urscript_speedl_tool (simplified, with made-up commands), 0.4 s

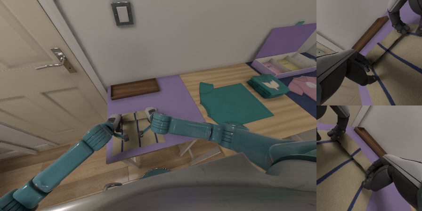R -42 542 284, -2 100 9, -33 -9 94, 22, tips 15 28 124, 21 65 126, 4 65 125. L -208 543 243, -2 100 9, 12 9 -99, 23, tips 15 -28 124, 21 -66 125, 4 -66 125. Base. Camera 569, 0 82 58, 100 0 0

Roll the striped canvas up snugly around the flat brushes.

right: speedl(in_tool([0.005, -0.043, 0.007, 0.11, 0.02, 0.00]), a=5)
right: rq_move(197)
right: set_thumb([0.000, 0.000, 0.000])
right: set_index([0.000, 0.000, 0.000])
right: set_middle([0.000, 0.000, 0.000])
left: speedl(in_tool([0.005, 0.041, 0.008, -0.09, 0.01, 0.00]), a=5)
left: rq_move(196)
left: set_thumb([0.000, 0.000, 0.000])
left: set_index([0.000, 0.000, 0.000])
left: set_middle([0.000, 0.000, 0.000])
set_base([0.000, 0.000, 0.000])
